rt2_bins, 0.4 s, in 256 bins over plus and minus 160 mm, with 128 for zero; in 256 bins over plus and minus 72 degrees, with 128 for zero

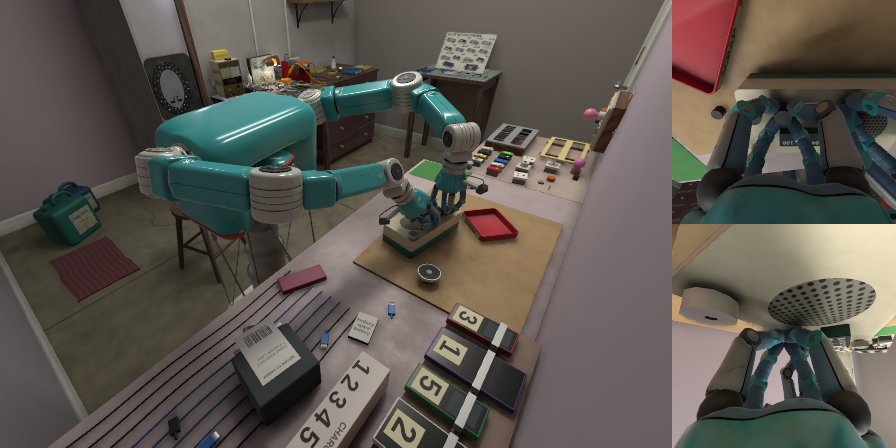R 556 133 83, 48 46 -74, -11 87 47, 3, tips 0 -7 122, 7 0 123, 0 9 123, -9 0 123. L 568 206 85, 0 0 -100, 46 -89 1, 13, tips 0 14 122, 15 0 123, 0 -13 121, -12 0 121. Base. Camera 734 -572 598, -46 65 -60, 83 56 -2

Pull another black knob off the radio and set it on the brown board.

0 128 128 128 128 128 128 235 128 127 129 129 128 128 128 128 128 128 128 128 128 128 134 128 128 128 255 128 124 123 123 128 119 128 133 121 133 128 121 128 128 128
